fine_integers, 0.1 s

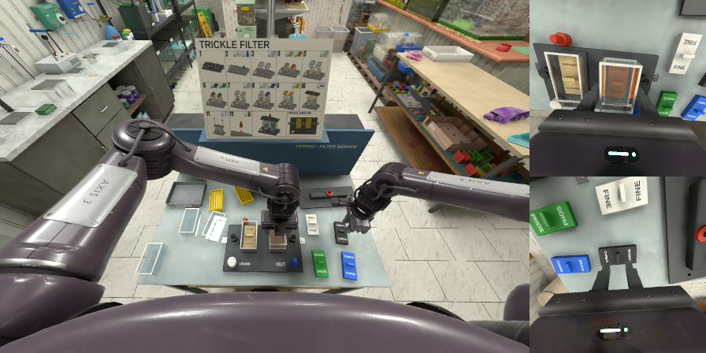R 391 -312 83, 0 0 -100, 99 -14 0, 28. L 362 -47 106, 0 0 -100, -1 -100 0, 63. Base. Head 0 52. Camera 131 -3 725, 61 0 -79, 0 -100 0
39122,-31156,8329,-23666,-20599,-38,2782,36186,-4707,10629,31411,-108,17,6305,0,0,0,-3,9093

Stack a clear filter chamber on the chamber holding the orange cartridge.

39140,-31177,8319,-23666,-20600,-31,2782,36193,-4721,10583,31451,-125,25,6969,-4,6,-2,-22,9092
